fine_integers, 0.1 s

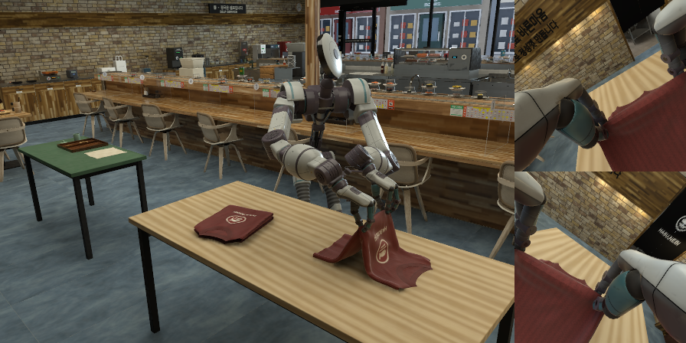R 1034 -128 196, 13 12 -98, 74 65 18, 0, tips 21 43 154, 30 62 155, 3 60 154. L 900 21 197, 13 12 -98, -74 -64 -18, 3, tips 22 -41 154, 30 -63 155, 7 -65 155. Base. Camera 2468 -740 909, -94 13 -30, 15 99 -4
103351,-12840,19593,12586,27887,2505,0,2100,4324,15356,3011,6213,15454,331,6034,15415,89972,2133,19665,-27033,12368,-1081,265,2237,-4096,15365,3027,-6283,15502,736,-6519,15513,0,0,0

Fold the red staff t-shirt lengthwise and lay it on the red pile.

103848,-12438,21499,12557,27819,2755,0,2578,8239,13600,2812,3792,14240,643,4947,14806,90470,2535,21472,-26878,12300,-1153,0,2594,-8106,13664,2751,-3533,14145,712,-5123,14777,9,11,0
